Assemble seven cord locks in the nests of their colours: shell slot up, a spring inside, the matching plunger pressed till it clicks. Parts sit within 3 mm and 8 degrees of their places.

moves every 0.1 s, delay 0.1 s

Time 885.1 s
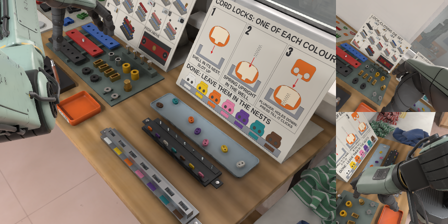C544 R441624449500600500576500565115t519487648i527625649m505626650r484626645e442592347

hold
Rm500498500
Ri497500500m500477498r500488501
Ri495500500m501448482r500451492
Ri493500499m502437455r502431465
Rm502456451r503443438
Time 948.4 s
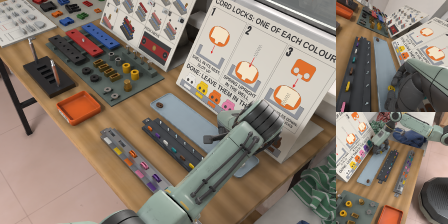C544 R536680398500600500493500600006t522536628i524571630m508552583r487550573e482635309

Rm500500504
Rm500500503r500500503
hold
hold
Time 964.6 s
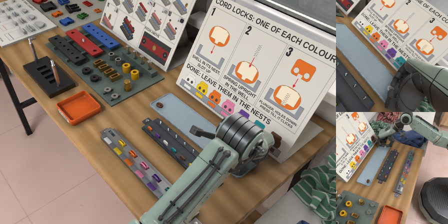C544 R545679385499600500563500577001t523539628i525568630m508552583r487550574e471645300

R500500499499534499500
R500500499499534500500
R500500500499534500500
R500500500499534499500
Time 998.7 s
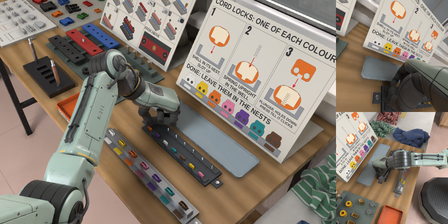C544 R493678420500600500598501521000t522547629i525563631m508553582r486549573e448636327

R499493500
R498488499500499499500m500500501
R493485496501498498500
R480488490502494494500
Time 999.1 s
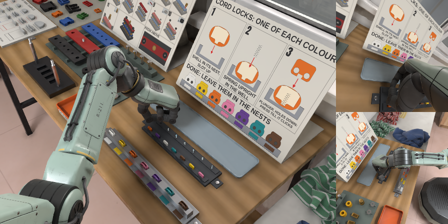C544 R493674420500600500598500522000t522547629i525563631m508553582r486549573e447636327

R467491482502489491500
R458492477503486489500
R454492475505485488500t501503499i501497498
R456493476505486488500m500500499
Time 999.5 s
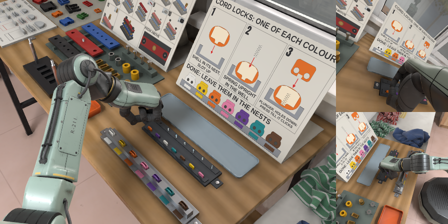C544 R483670415510599504594490533000t522547629i525563631m508553582r486549573e440645315

R462495478505487490500t501504498i501496498m500500498r500501499
R473501485503491493500t500504498m500500497r500501498
R485505491502495496500r500501498
R493504497
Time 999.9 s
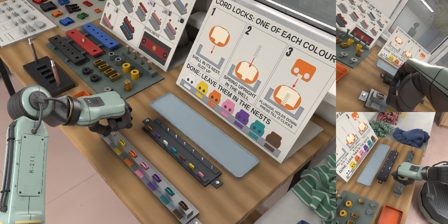C544 R465667405525596515581470550000t522547629i525563631m508553580r486550572e433653297

R498503499500499500500t500503499i500497498
R500501500m500500501r500499501
Rm500500502r500499502
hold
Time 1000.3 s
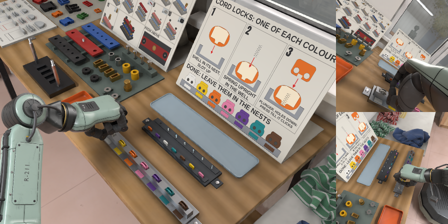C544 R464668404526595517580469552000t522547629i525563631m508553579r486550571e433654295

R497500503
R495500506
R494500506
R495501505
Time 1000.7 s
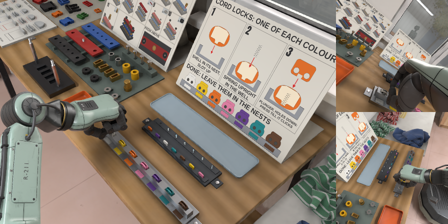C544 R463668405526595517580469552000t522547629i525563631m508553581r486550572e432653296

R497502503
R500503501
R500504500
R500505500
